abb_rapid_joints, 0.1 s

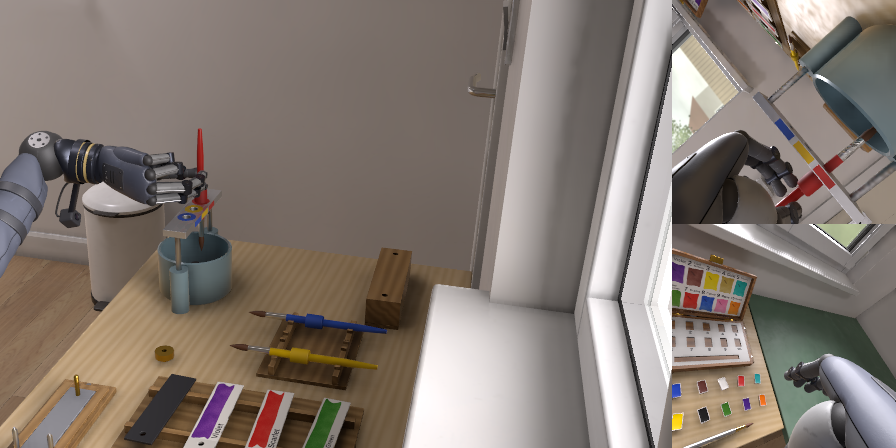R joints 103 9 -94 115 -114 93 -74, 437 61 1019, 0 0 -100, 100 0 0, 96, tips 15 -12 123, 21 106 124, 4 106 125, -13 107 122, -28 104 102. L joints 2 -1 130 119 83 -86 -157, 7 634 936, 11 99 -1, -99 11 10, 12, tips 15 -32 124, 24 -60 125, 6 -58 125, -10 -43 56, -22 -42 51. Torso joints 672. Base. Camera 1062 119 1411, -73 54 -42, 58 82 4
T_ROB_R: MoveAbsJ [103.4,9.1,-93.8,114.6,-114.2,93.0,-74.3], vmax, fine, tool0;
T_ROB_R: g_MoveTo 96.0;
T_ROB_R: Set_thumb [14.9,-12.0,123.1];
T_ROB_R: Set_index [21.1,105.6,124.2];
T_ROB_R: Set_middle [3.9,106.3,125.3];
T_ROB_R: Set_ring [-12.5,106.7,121.6];
T_ROB_R: Set_little [-28.2,104.4,102.2];
T_ROB_L: MoveAbsJ [2.0,-1.3,129.9,118.7,82.9,-85.7,-157.1], vmax, fine, tool0;
T_ROB_L: g_MoveTo 12.1;
T_ROB_L: Set_thumb [15.3,-31.9,124.3];
T_ROB_L: Set_index [24.0,-59.6,125.1];
T_ROB_L: Set_middle [6.4,-58.4,125.0];
T_ROB_L: Set_ring [-10.0,-43.0,56.1];
T_ROB_L: Set_little [-21.8,-41.8,50.7];
Set_torso [672.4];
Set_base [0.0,0.0,0.0];

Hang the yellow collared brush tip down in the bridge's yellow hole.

T_ROB_R: MoveAbsJ [103.5,9.1,-93.8,114.6,-114.2,93.0,-74.3], vmax, fine, tool0;
T_ROB_L: MoveAbsJ [2.9,-1.2,131.0,119.6,82.8,-87.0,-157.0], vmax, fine, tool0;
T_ROB_L: g_MoveTo 16.3;
T_ROB_L: Set_thumb [15.3,-30.0,124.3];
T_ROB_L: Set_index [24.0,-62.6,125.1];
T_ROB_L: Set_middle [6.4,-62.4,125.0];
T_ROB_L: Set_ring [-10.0,-43.0,59.1];
T_ROB_L: Set_little [-21.8,-40.8,51.7];
Set_base [0.2,0.0,0.0];
